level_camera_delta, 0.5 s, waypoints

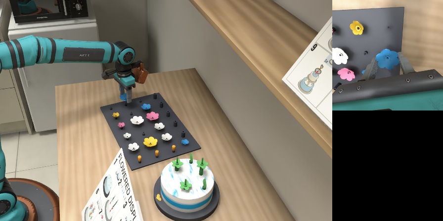R -172 920 1294, 0 100 0, -58 0 82, 52. Camera 982, 1 61 79, 100 -1 0

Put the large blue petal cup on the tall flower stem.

R594419349500492500497
